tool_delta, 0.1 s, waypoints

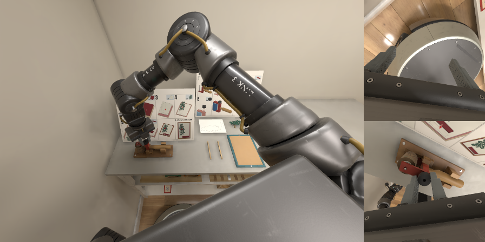R -179 513 321, 0 100 0, 78 0 63, 25. L -256 1067 -113, 17 97 19, 70 -26 67, 110. Head -22 49. Camera 1445, 0 75 66, 100 0 0

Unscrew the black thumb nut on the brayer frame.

R500501500500500417493 L500501500500500500500 E502501
